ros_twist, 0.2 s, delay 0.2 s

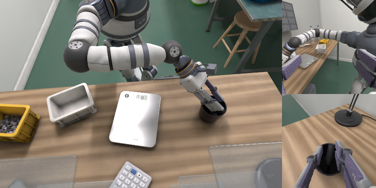R 605 -196 480, 78 14 -60, 18 -98 0, 30. L 331 71 645, -41 -91 -7, -91 41 -4, 120. Camera 626 -557 978, -40 37 -84, 74 67 -6

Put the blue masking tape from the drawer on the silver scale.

right_twist: {linear: {x: -0.142, y: 0.158, z: 0.014}, angular: {x: -0.02, y: 0.11, z: -0.13}}
right_gripper: {position: 0.030}
left_twist: {linear: {x: 0.000, y: 0.000, z: 0.000}, angular: {x: 0.00, y: 0.00, z: 0.00}}
left_gripper: {position: 0.120}
